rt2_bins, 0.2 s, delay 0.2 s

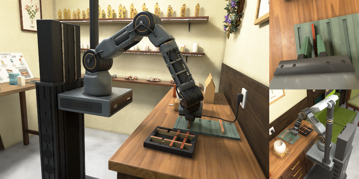R 521 46 861, -1 74 -68, 100 1 0, 18. Base. Camera 558 -862 1156, -32 93 -20, 94 34 3

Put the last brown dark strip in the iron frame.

0 128 128 128 127 129 128 207 128 128 128
